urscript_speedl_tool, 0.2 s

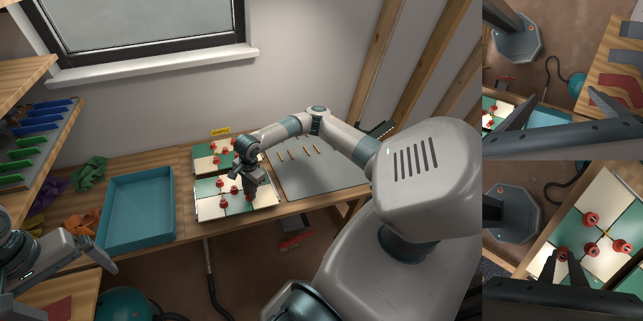R -11 740 547, 0 100 0, -68 0 74, 26. L -372 502 137, 0 100 0, -76 0 -65, 128. Base. Camera 817, -4 70 71, 100 6 0

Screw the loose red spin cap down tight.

speedl(in_tool([0.000, 0.000, -0.004, 0.00, -0.04, 2.00]), a=5) # right
rq_move(208) # right
speedl(in_tool([0.000, 0.000, 0.000, 0.00, 0.00, 0.00]), a=5) # left
rq_move(0) # left
set_base([0.000, 0.000, 0.00])
